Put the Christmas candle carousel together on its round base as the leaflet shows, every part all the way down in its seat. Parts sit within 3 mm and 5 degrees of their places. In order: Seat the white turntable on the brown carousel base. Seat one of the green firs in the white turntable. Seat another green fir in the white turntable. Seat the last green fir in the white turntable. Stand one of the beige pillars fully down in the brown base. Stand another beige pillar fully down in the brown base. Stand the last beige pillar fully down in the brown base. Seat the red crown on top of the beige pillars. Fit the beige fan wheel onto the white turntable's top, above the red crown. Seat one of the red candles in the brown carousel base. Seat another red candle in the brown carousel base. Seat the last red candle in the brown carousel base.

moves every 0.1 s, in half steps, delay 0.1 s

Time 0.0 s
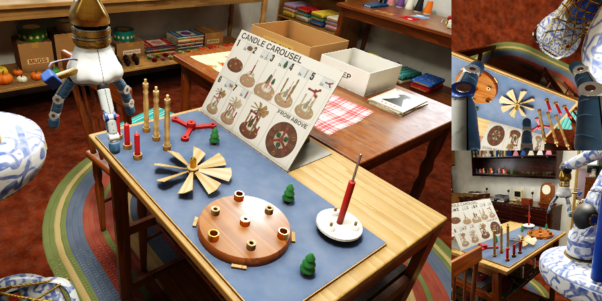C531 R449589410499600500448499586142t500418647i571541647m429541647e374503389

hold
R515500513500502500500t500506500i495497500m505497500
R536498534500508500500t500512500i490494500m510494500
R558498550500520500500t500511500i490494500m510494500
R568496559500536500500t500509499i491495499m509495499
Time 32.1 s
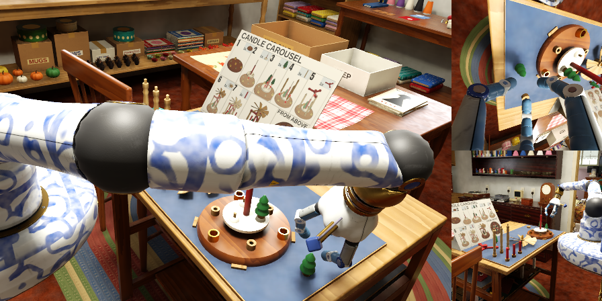C531 R551622375491591540481459589040t500472647i524514647m476514647e478555336

R499524509e500502500
Re499496502
hold
R500500500
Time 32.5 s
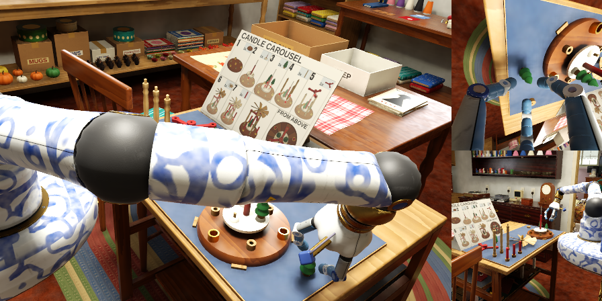C531 R551627377492591540482460590040t500472647i524514647m476514647e478556336

R500504500
R501520510500502500500
R501538520
R499550523e508516505
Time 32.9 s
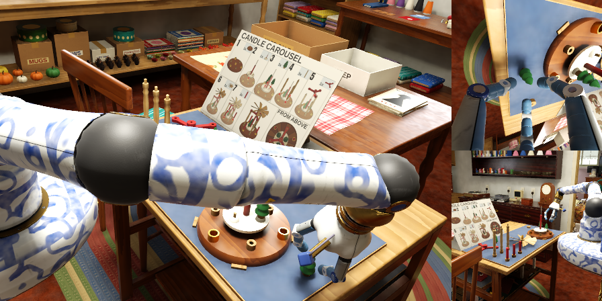C531 R551630378492591540483460590040t500472647i524514647m476514647e479558337

R498550522e508506510
R496540517e506504509
R497526512e504504505
R498512506
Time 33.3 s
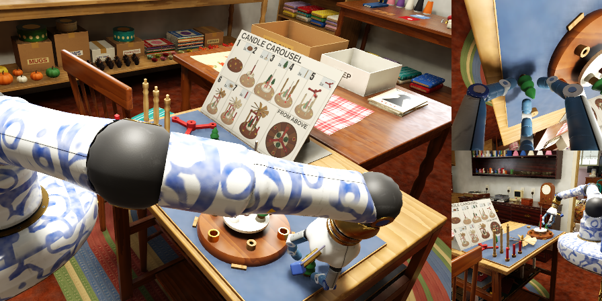C531 R551640382492591540483459590040t500472647i524514647m476514647e480560338

R499504502
hold
Rt500503500i497498500m503498500
Rt500509500i492496500m508496500
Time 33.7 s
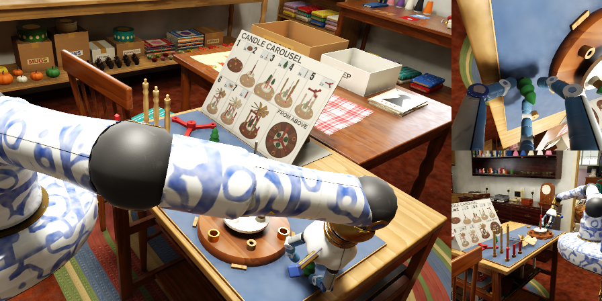C531 R551641383492591540483460590040t500472647i524514647m476514647e480560338

Rt500512500i489494500m511494500
Rt500504499i494497498m506497498
Rt500509496i488493494m512493494
Rt500513493i483490490m517490490
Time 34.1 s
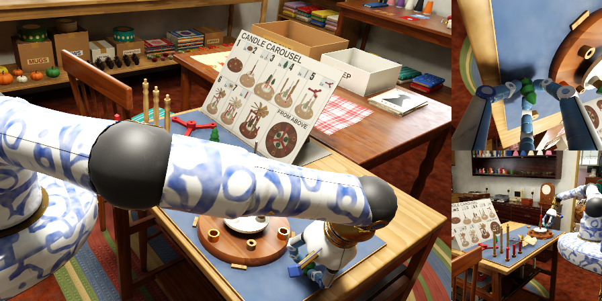C531 R551641383492591540483460590022t500481646i516510646m484510646e480560338

Rt500514494
hold
hold
R499476502
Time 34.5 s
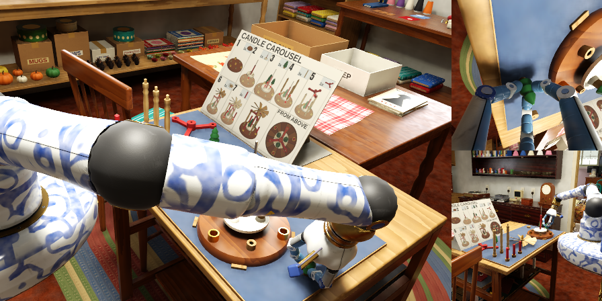C531 R551640383492591540483460590017t500483646i514509645m486509645e480560338

R494448501501502498500
R475422503501516498500
R455410507500528500500
R438408512500540500500
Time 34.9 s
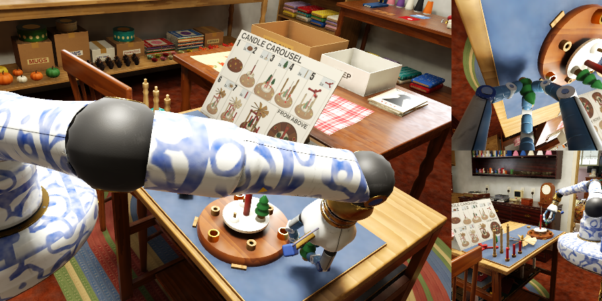C531 R546625383498592540492460591017t500483646i514509645m486509645e473547334

R430418517500548500500
R421432523501550503500e411388502
R415444533501550503500
R411464545501550503500
